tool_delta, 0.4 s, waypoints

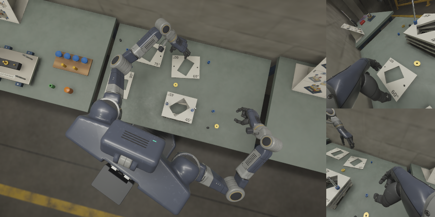R 408 987 74, -41 91 11, 26 0 96, 19, tips 15 23 124, 15 70 125, 7 43 74, -10 41 66, -22 39 60. L 102 1092 469, -1 100 0, -93 -1 36, 81, tips 15 1 125, 23 -95 126, 6 -95 125, -10 -40 66, -21 -39 60. Base. Camera 1278, 0 99 11, 100 0 0

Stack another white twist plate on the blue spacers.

R500500500500500500499t500500500i500500500m500500500r500500500l500500500 L499501658500499499500t501500500i500500500m500500500r500500500l500500500 B500500500
